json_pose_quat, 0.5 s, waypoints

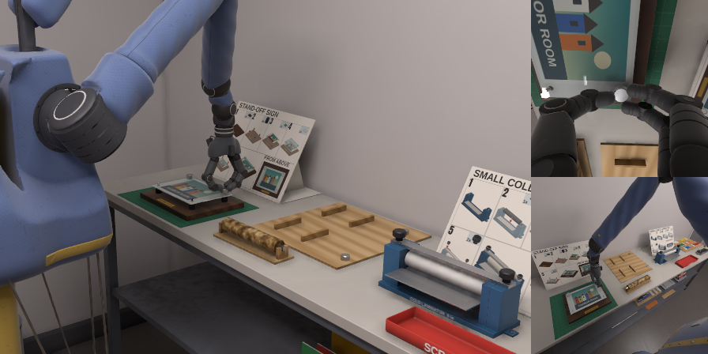R 712 85 62, 0 0 -100, 100 -9 0, 12, tips 0 -18 159, 15 19 160, -15 13 160. Camera -678 -1639 766, 64 71 -29, 74 -67 1
{"arm": {"position": [0.712, 0.085, 0.062], "rotation": [0.000, -0.738, -0.675, 0.001], "gripper": 0.012, "thumb": [0.000, -0.018, 0.159], "index": [0.015, 0.019, 0.160], "middle": [-0.015, 0.013, 0.160]}}

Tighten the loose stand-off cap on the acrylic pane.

{"arm": {"rotation": [0.000, -0.739, -0.674, 0.001], "gripper": 0.000, "thumb": [0.000, -0.013, 0.155], "index": [0.015, 0.014, 0.158], "middle": [-0.015, 0.006, 0.157]}}
